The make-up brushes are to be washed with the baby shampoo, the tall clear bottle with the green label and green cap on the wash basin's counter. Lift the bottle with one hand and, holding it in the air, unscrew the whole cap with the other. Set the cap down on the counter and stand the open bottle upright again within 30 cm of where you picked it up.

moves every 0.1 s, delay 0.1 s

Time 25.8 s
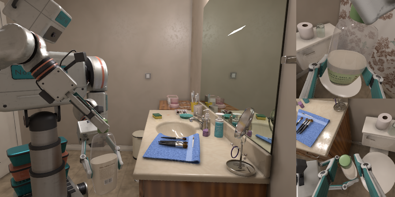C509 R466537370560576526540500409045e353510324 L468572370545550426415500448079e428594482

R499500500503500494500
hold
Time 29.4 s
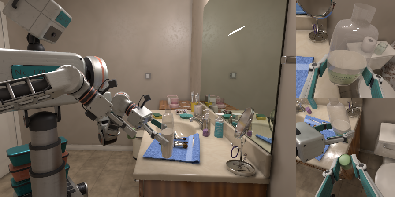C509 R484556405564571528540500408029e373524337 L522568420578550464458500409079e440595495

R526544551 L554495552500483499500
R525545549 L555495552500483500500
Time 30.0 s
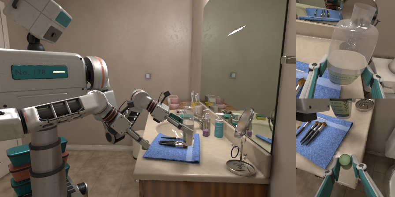C509 R496578427565571528540500408029e386537356 L548566445585550487485500401079e450593497

R507554515 L554495551500483500500
R504549509 L554495551500483499500
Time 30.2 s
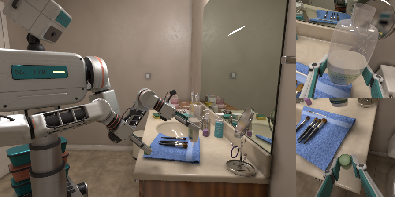C509 R498587431565571528539500408029e388541361 L557565453586551495495500400079e455591496

R502541505 L554495551500483499500
R501530503 L553495551500482499500
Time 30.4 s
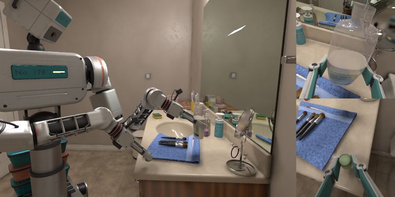C509 R498595432565571528540500408029e387546364 L566565461586551503504500400079e459590496

R500521501 L552495551501481499500e532483498
R500512500 L550499549500479500500
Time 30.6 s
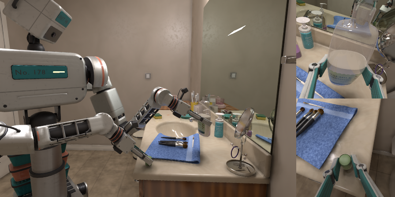C509 R499599433565571528539500408029e387549366 L574564469586550512514500401079e464588496

R500506500500500500528 L546504546501478500500
L539509540500476500500
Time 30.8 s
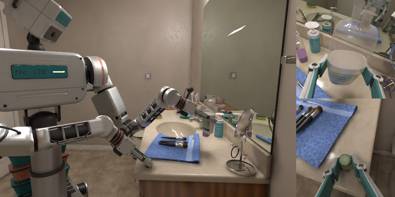C509 R499601433565570528539500408029e386550367 L582564477584550522525500403079e469585495

L532513534500475500500
L525516528500475499500
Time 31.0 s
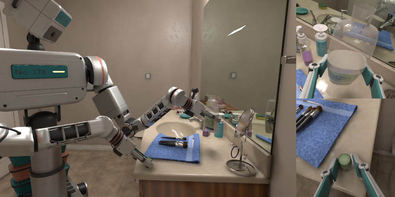C509 R499602433565571528539500408048e386550367 L589566484580551532538500407079e473582493

L520518524501475499500
L518522522501475500500
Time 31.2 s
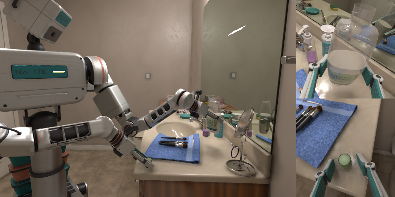C509 R499602433565571528539500408058e386550368 L593569489575551543550500414079e477579490

L517525520501475500500
L516529518500478500500
